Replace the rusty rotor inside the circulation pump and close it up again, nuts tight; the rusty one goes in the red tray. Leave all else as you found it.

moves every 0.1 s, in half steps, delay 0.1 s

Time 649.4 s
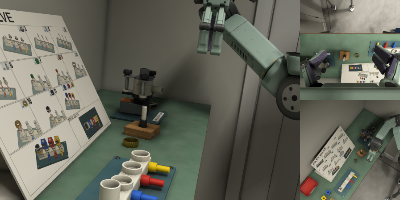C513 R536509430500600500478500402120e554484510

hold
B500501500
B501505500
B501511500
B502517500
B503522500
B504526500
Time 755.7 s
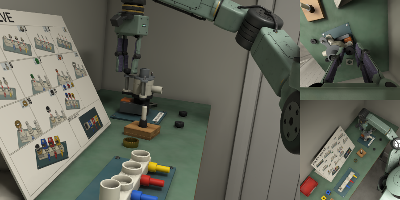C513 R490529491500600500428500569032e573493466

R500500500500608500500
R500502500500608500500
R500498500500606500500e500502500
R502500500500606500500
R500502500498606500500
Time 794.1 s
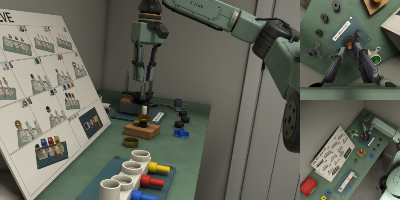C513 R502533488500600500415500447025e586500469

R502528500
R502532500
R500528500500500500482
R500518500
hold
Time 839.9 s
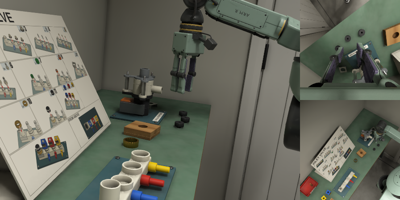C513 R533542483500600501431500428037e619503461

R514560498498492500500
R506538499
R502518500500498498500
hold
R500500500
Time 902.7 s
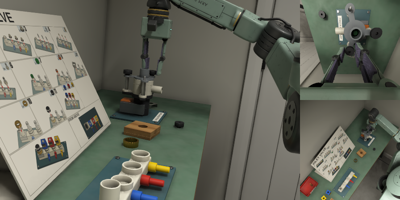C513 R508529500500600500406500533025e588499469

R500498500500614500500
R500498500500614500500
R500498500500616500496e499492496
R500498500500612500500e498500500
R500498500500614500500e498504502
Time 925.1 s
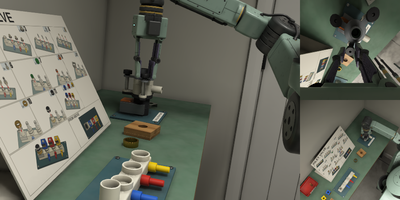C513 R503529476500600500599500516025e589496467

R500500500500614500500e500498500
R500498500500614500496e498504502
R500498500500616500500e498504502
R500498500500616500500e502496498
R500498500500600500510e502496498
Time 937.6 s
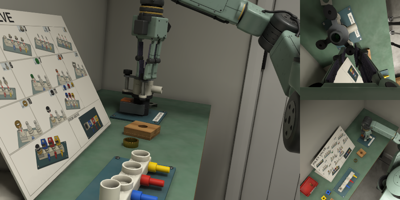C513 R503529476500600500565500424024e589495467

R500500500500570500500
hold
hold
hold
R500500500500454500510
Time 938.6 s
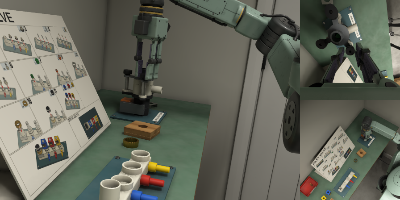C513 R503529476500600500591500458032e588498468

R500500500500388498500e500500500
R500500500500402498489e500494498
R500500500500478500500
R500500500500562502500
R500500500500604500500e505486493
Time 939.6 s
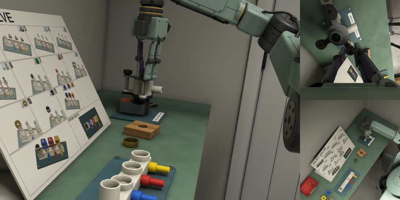C513 R503529476500600500565500424025e589495467

R500500500500522500507
R500500500500436500500
R500500500500396500500e497512506
R500500500500386500500
R500500500500388500500e500502500
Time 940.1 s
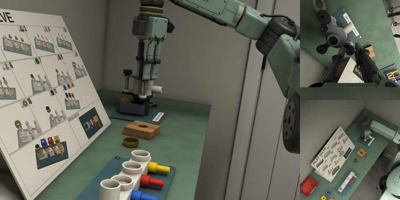C513 R503529476500600500580500440032e588498468

R500500500500386500500e500500500
R502498500500388500500e500500500
R500500500500402500490e502494498
R500502500500478500500
R500500500500562500500e505480491
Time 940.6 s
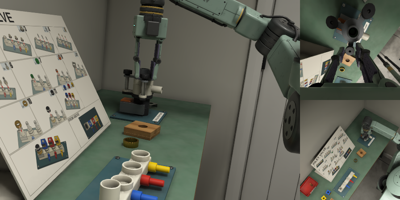C513 R503529476500600500596500528030e588497468

R500500500500604500500e503490495
R500500500500612500500e502494498
R500500500500616500500e502496498
R500500500500612500496e500500500
R500500500500616500500e500502500
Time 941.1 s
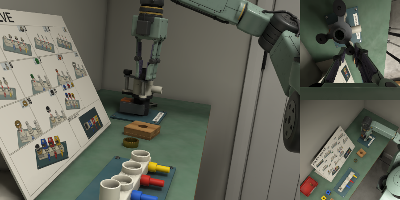C513 R503529476500600500579500439025e589495467

R500500500500600500510e500500500
R500500500500524500507
R500500500500438500500
R500500500500396500500e495516507
R500500500500384500500e497510505
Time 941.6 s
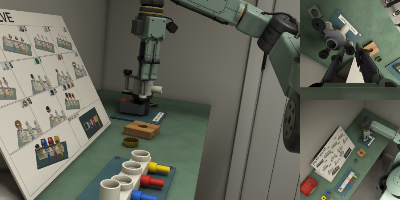C513 R503529476500600500565500424032e588498468

R500498500502384500500e497510505
R500500500500388500500e500500500
R500502500500386498500e500496498
R502500500500402500490e503488495
R500500500500476500500
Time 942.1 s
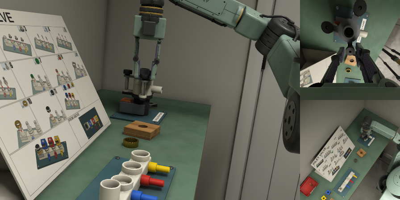C513 R503529476500600500599500517032e588498468

R500500500500562500500e507480491
R500500500500604500500e503492495
R500500500500614500500e502498498
R500500500500614500496e500500500
R500500500500616500500e500500500
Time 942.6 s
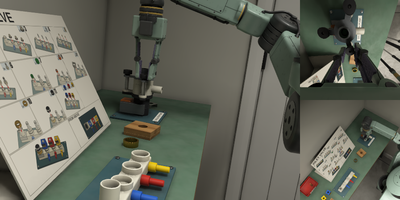C513 R503529476500600500590500457024e589495467

R500500500500616500500e500504502
R500500500500600500510
R500500500500520500508e498506502
R500500500500438500500
R500500500500394500500
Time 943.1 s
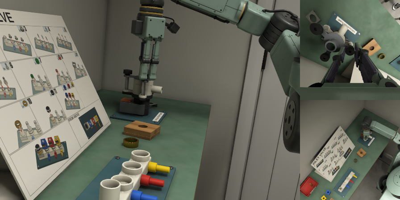C513 R503529476500600500550500413032e588497468

R500500500500386500500e499508504
R500500500500386500500
R500500500500388500500e502494498
R500502500500388500500
R500500500502404500489e505486493
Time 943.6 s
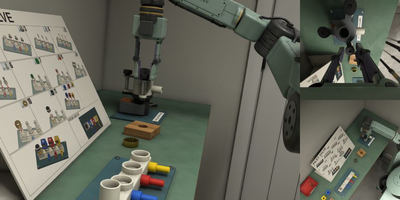C513 R503529476500600500600500497032e588499469

R500500500500476500500
R500498500500562500500e507476489
R500500500500604500500e503490495
R502500500500612500500e502498500
R500500500500614500500e500500500
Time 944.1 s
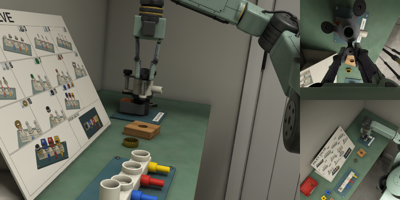C513 R503529476500600500597500476025e589495467

R500500500500616500496e500502500
R500500500500614500500e500500500
R500500500500600500510e500504502
R500500500500520500507
R500500500500436500500
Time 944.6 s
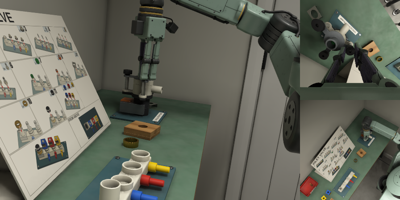C513 R503529476500600500538500408029e588496467

R500500500500394500500e497512505
R500500500500388500500
R500500500500388500500e500498500
R500500500500388500500
R502500500500386500500e502498500
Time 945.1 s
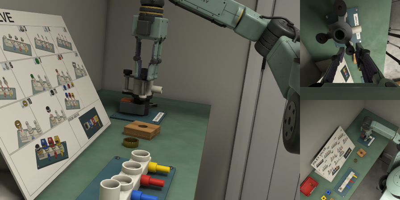C513 R503529476500600500597500478032e588499469

R500502498500402500490e502494498
R500500500500480500500
R500500500500562500500
R500500500500604500500e503486494
R500500500500614500500e501494496
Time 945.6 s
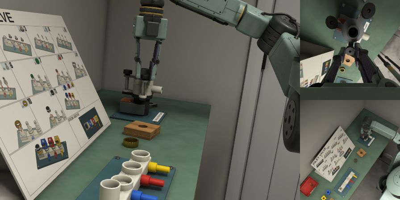C513 R503529476500600500600500496025e589495467

R500500500500614500500e500498498
R500500500500614500496e500500500
R500500500500612500500e500502502
R500500500500606500500e498502502
R500500500500568500500
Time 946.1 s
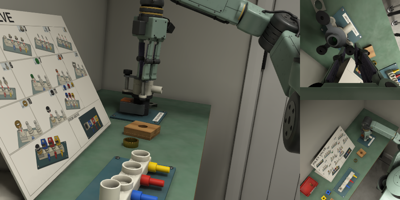C513 R503529476500600500548500412024e589495467

R500500500500526500500
hold
hold
hold
hold
R500500500500454500510
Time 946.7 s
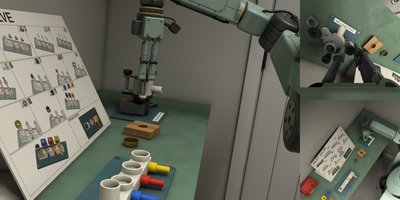C513 R503529476500600500529500404024e589495467

R500500500500406500508
R500500500500388500500e495516507
R500500500500386500500
R502498500500388500500e500502500
R500500500500388500500e500500500
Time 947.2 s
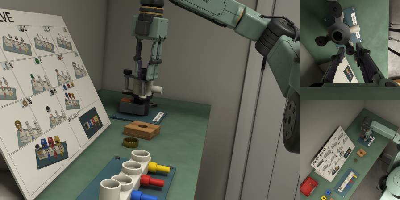C513 R503529476500600500594500467032e588499469

R500500500502386500500e498504502
R500500500500402500489e502494498
R500500500500480500500
R500500500500562500500e507476489
R500500500500606500500e503484494
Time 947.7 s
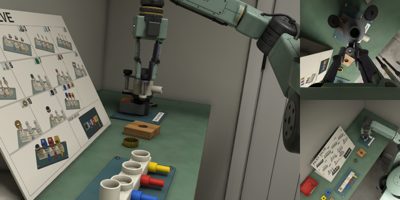C513 R503529476500600500600500507025e589496467

R500500500500616500500e502494498
R500500500500614500496e500500500
R500500500500608500500e500500500
R500500500500584500500e500506502
R500500500500556500500
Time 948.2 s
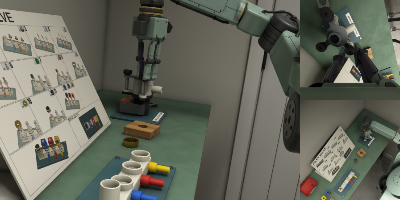C513 R503529476500600500564500423024e589495467

R500500500500542500500
R500500500500538500500e500500500
R500500500500538500500
R500500500500528500510
R500500500500476500507e497514506
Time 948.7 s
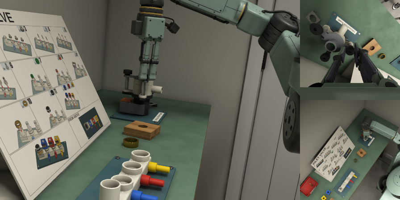C513 R503529476500600500534500406025e589495467

R500500500500420500500
R500500500500392500500e495520509
R500500500500386500500e498504502
R500500498500386500500e498504502
R500502500500386500500e500500500
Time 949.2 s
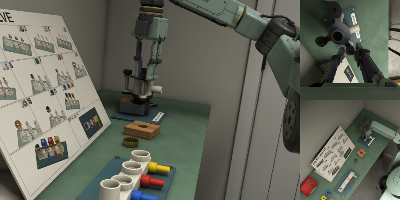C513 R503529476500600500594500467032e588499469

R500500500500386500500e500500500
R502498500500402500490e503490495
R500500500500476500500
R500502500500560500500
R500500500500606500500e503486494
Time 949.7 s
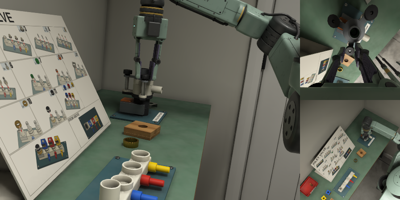C513 R503529476500600500600500506025e589495467

R500500500500614500500e500500500
R500500500500614500500e498504502
R500500500500614500496e498504502
R500500500500614500500e500496498
R500500500500602500510e502496498
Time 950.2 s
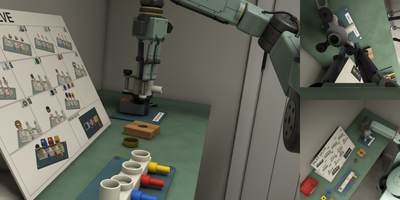C513 R503529476500600500557500418024e589495467

R500500500500554500507
R500500500500496500500
R500500500500468500500
R500500500500462500500
R500500500500462500500
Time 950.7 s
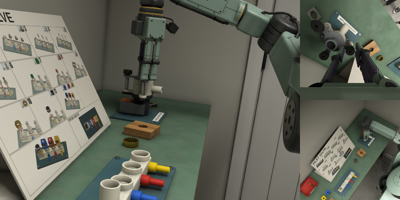C513 R503529476500600500551500414032e588496468

R500500500500456500500
R500500500500432500500
R500500500500404500500e498504502
R500500500500390500500
R502500500500386500500e502496498
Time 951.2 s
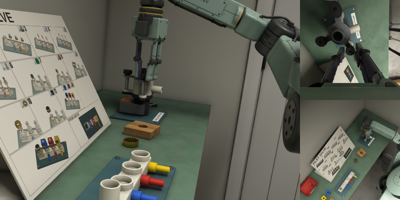C513 R503529476500600500594500466032e588499469

R500502500500384500500
R500500500502402500490e503486494
R500500498500478500500
R502498500500564500500e507474489
R500500500500606500500e501488496
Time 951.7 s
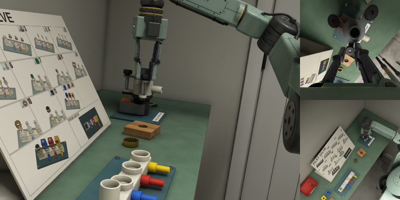C513 R503529476500600500600500507025e589496467

R500500500500614500500e500498500
R500500500500614500500e500500500
R500500500500612500496e500498498
R500500500500616500500e500500500
R500500500500598500510e498506502
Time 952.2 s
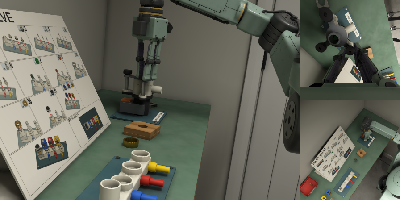C513 R503529476500600500557500418024e589495467

R500500500500524500507
R500500500500438500500
R500500500500394500500e497512506
R500500500500384500500
R502500500500386500500e502498500
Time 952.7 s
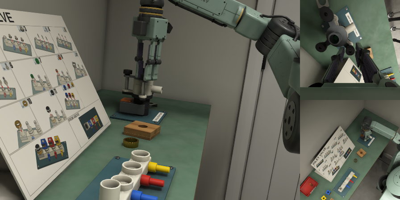C513 R503529476500600500586500448032e588499469

R500500500500386500500
R500498500500386500500e500496498
R500500500500400500490e500494498
R500500500500478500500
R500500500500562500500
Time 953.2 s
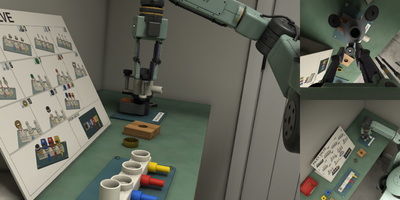C513 R503529476500600500597500523026e588498468

R500500500500604500500e505480491
R500500502500616500500e501490496
R500500500500614500500e500502500
R502500500500608500495e500502500
R500500500500460500500e500498500
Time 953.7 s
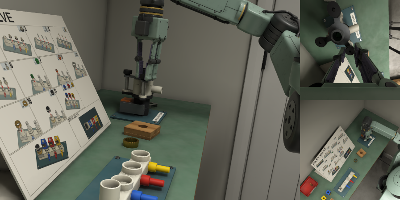C513 R503529476500600500573500431025e589495467

hold
hold
hold
hold
R500500500500522500490e498502500
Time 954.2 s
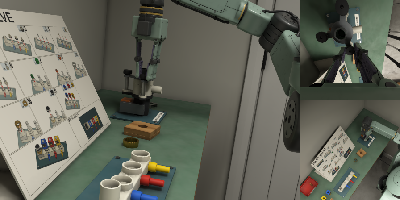C513 R503529476500600500592500462024e589495467

R500500500500542500500
R500500500500550500500e496502503
R500500500500552500500
R500500500500552500500e498496498
R500500500500550500500e496502501
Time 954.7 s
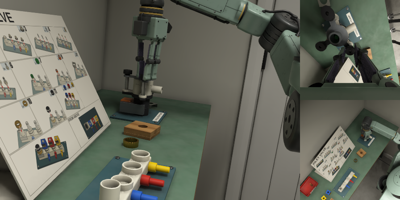C513 R503529476500600500569500428024e589495467

R500500500500534500500
hold
hold
R500500500500502500510
R500500500500502500509
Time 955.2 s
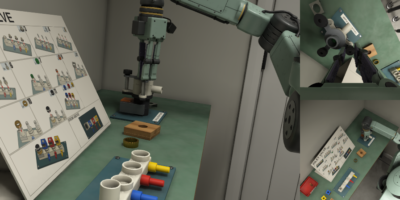C513 R503529476500600500558500419024e589495467

hold
hold
hold
hold
R500478500e494496499
R506458499500500500540e492500501
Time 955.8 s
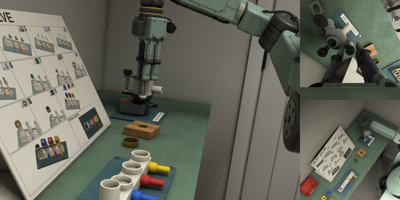C513 R503529476500600500558500418033e588495467

R533452491500500500540e516496496
R563458487500500500540e547492489
R586466482500500500540
R594478479498500498540
R592490481498500498540
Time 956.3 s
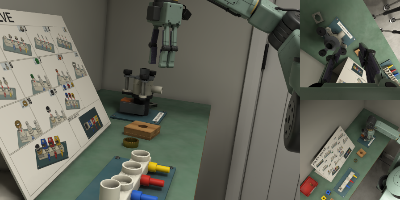C513 R517518473499600501558501418059e602494464

R578496483500500498537
R559504486
R537508491e538500485
R516508498e519494489
hold
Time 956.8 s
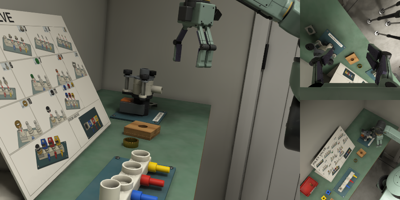C513 R533518470500600501558500418101e615494460

hold
hold
hold
hold
hold
